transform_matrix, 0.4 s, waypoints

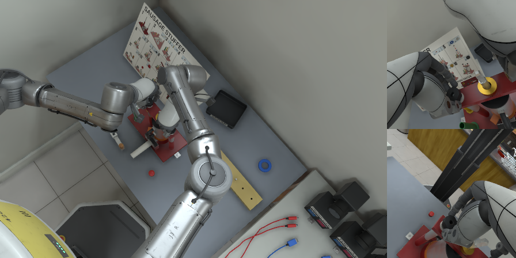R 582 11 262, 0 -1 -100, -100 -4 0, 15, tips 15 30 134, 17 73 136, 7 48 68, -12 47 60. L 604 142 261, 0 0 -100, -100 -3 0, 26, tips 15 -28 134, 25 -71 135, 7 -69 135, -11 -47 60. Base. Camera 321 -218 1340, 27 15 -95, 65 -76 7
right matrix: 0.036 -0.999 0.000 0.582 -0.999 -0.036 -0.008 0.011 0.008 0.001 -1.000 0.262; gripper: 0.015; thumb: 0.015 0.030 0.134; index: 0.017 0.073 0.136; middle: 0.007 0.048 0.068; ring: -0.012 0.047 0.060
left matrix: 0.028 -1.000 -0.002 0.604 -1.000 -0.028 0.002 0.142 -0.002 0.002 -1.000 0.261; gripper: 0.026; thumb: 0.015 -0.028 0.134; index: 0.025 -0.071 0.135; middle: 0.007 -0.069 0.135; ring: -0.011 -0.047 0.060
base: 0.000 0.000 0.000

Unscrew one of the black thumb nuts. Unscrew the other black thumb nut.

right matrix: -0.712 -0.702 0.003 0.582 -0.702 0.712 0.002 0.012 -0.003 0.000 -1.000 0.262; gripper: 0.023; thumb: 0.014 0.025 0.134; index: 0.016 0.080 0.135; middle: 0.007 0.047 0.074; ring: -0.012 0.046 0.065
left matrix: -0.715 -0.700 -0.001 0.604 -0.700 0.715 0.001 0.141 0.000 0.001 -1.000 0.261; gripper: 0.039; thumb: 0.014 -0.023 0.134; index: 0.025 -0.078 0.135; middle: 0.007 -0.078 0.135; ring: -0.011 -0.045 0.065
